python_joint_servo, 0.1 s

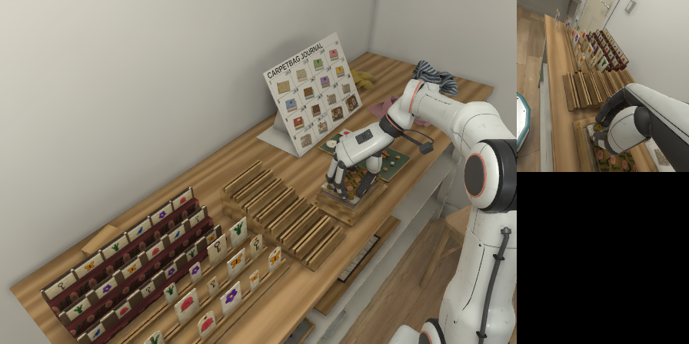R joints 51 8 103 10 92 -136, 446 -274 888, 1 -2 -100, 69 72 -1, 21, tips 21 45 177, 34 88 178, 9 88 178, -14 58 94, -30 56 84. Torso joints 326. Base. Camera 92 474 1634, 52 -56 -65, -75 -66 -3
arm.servo_j([0.893, 0.146, 1.789, 0.181, 1.600, -2.382])
arm.gripper.move(0.021)
arm.move_thumb(0.021, 0.045, 0.177)
arm.move_index(0.034, 0.088, 0.178)
arm.move_middle(0.009, 0.088, 0.178)
arm.move_ring(-0.014, 0.058, 0.094)
arm.move_little(-0.030, 0.056, 0.084)
torso.move(0.326)
base.move(0.000, 0.000, 0.000)

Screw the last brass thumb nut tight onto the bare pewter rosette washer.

arm.servo_j([0.876, 0.221, 1.697, 0.075, 1.754, -2.550])
arm.move_thumb(0.021, 0.045, 0.176)
arm.move_index(0.034, 0.089, 0.178)
arm.move_ring(-0.014, 0.058, 0.093)
arm.move_little(-0.030, 0.056, 0.085)
